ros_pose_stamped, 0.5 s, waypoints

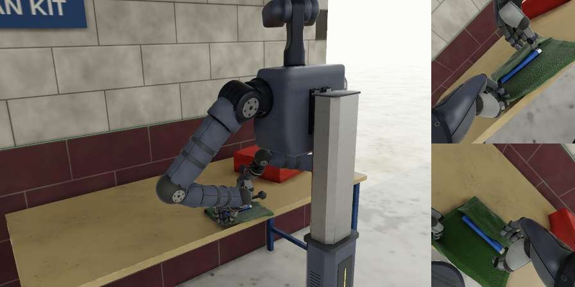R 346 -40 72, -6 0 -100, 100 2 -6, 55, tips 15 15 124, 21 84 126, 4 84 125, -12 83 122, -28 84 109. L 295 102 25, 23 -5 -97, -94 23 -23, 0, tips 17 -45 123, 24 -56 126, 4 -54 124, -12 -50 122, -28 -51 109. Base. Camera -714 912 697, 77 -58 -25, -61 -79 -4
right_pose: {position: {x: 0.3460, y: -0.0395, z: 0.0716}, orientation: {x: -0.698, y: -0.715, z: 0.022, w: 0.022}}
right_gripper: {position: 0.0546}
right_thumb: {thumb_x: 0.0150, thumb_y: 0.0145, thumb_z: 0.1243}
right_index: {index_x: 0.0211, index_y: 0.0839, index_z: 0.1255}
right_middle: {middle_x: 0.0041, middle_y: 0.0843, middle_z: 0.1251}
right_ring: {ring_x: -0.0124, ring_y: 0.0827, ring_z: 0.1217}
right_little: {little_x: -0.0277, little_y: 0.0844, little_z: 0.1093}
left_pose: {position: {x: 0.2947, y: 0.1019, z: 0.0250}, orientation: {x: -0.613, y: 0.781, z: -0.090, w: 0.074}}
left_gripper: {position: 0.0000}
left_thumb: {thumb_x: 0.0168, thumb_y: -0.0448, thumb_z: 0.1226}
left_index: {index_x: 0.0243, index_y: -0.0563, index_z: 0.1257}
left_middle: {middle_x: 0.0041, middle_y: -0.0536, middle_z: 0.1244}
left_ring: {ring_x: -0.0124, ring_y: -0.0497, ring_z: 0.1218}
left_little: {little_x: -0.0279, little_y: -0.0514, little_z: 0.1089}
base: {forward: 0.0000, left: 0.0000, turn_left: 0.000}

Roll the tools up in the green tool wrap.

right_pose: {position: {x: 0.3204, y: -0.0809, z: 0.0639}, orientation: {x: -0.659, y: -0.751, z: -0.030, w: -0.026}}
right_gripper: {position: 0.0521}
right_thumb: {thumb_x: 0.0150, thumb_y: 0.0131, thumb_z: 0.1243}
right_index: {index_x: 0.0211, index_y: 0.0803, index_z: 0.1255}
right_middle: {middle_x: 0.0041, middle_y: 0.0806, middle_z: 0.1251}
right_ring: {ring_x: -0.0124, ring_y: 0.0805, ring_z: 0.1217}
right_little: {little_x: -0.0278, little_y: 0.0835, little_z: 0.1093}
left_pose: {position: {x: 0.2948, y: 0.1016, z: 0.0252}, orientation: {x: -0.613, y: 0.781, z: -0.090, w: 0.075}}
left_gripper: {position: 0.0001}
left_thumb: {thumb_x: 0.0190, thumb_y: -0.0685, thumb_z: 0.1104}
left_index: {index_x: 0.0193, index_y: -0.0389, index_z: 0.1175}
left_middle: {middle_x: 0.0047, middle_y: -0.0489, middle_z: 0.1216}
left_ring: {ring_x: -0.0125, ring_y: -0.0505, ring_z: 0.1218}
left_little: {little_x: -0.0279, little_y: -0.0523, little_z: 0.1089}
